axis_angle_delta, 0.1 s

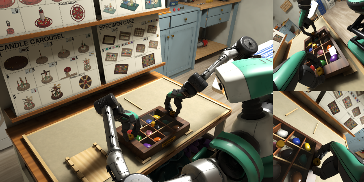R 459 -9 72, 0 0 -100, 98 -21 0, 27, tips 15 26 124, 24 68 125, 6 68 125, -10 43 56, -22 42 51. L 482 241 71, -1 0 -100, -7 100 0, 26, tips 16 -26 124, 24 -67 125, 6 -68 125, -10 -43 56, -22 -42 51. Base. Camera -51 763 709, 60 -62 -50, -72 -70 1

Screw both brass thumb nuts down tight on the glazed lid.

right position: 0.0 -0.1 0.1; rotation: 0.00 0.00 1.00 28.0; gripper: 2.8; thumb: 0.0 -0.1 0.0; index: 0.0 0.0 0.0; middle: 0.0 0.0 0.0; ring: 0.0 -0.2 0.4; little: 0.0 -0.2 0.2
left position: 0.0 0.0 0.0; rotation: 0.01 -0.01 1.00 29.0; gripper: 2.8; thumb: -0.1 0.1 0.0; index: 0.0 -0.1 0.1; middle: 0.0 0.0 0.0; ring: 0.0 0.1 0.4; little: 0.1 0.3 0.3
base: 0.0 0.0 0.0
